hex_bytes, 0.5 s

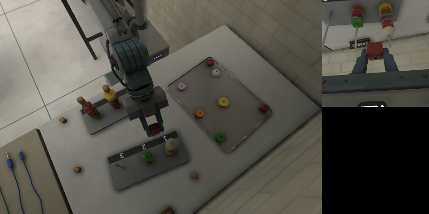R -25 501 145, 23 80 -55, 92 0 39, 30. Base. Camera 712, -1 92 40, 100 1 0

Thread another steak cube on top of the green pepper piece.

65F57E8F781E7F6834BC6800800800
